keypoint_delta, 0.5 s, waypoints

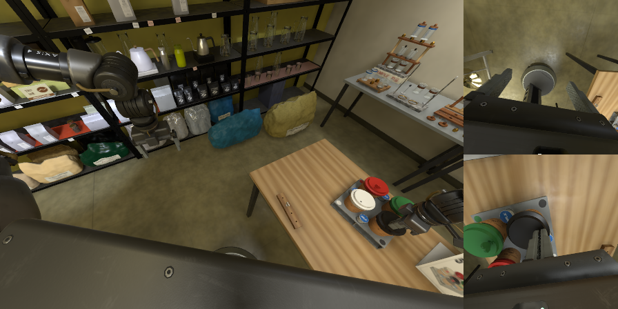R 615 628 142, 0 100 0, -83 0 -55, 3. L -266 462 371, 0 100 0, 95 0 30, 110. Base. Camera 774, 0 80 61, 100 0 0

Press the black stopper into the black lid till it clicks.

R498503499498500499506500504 L499500500 B500500500
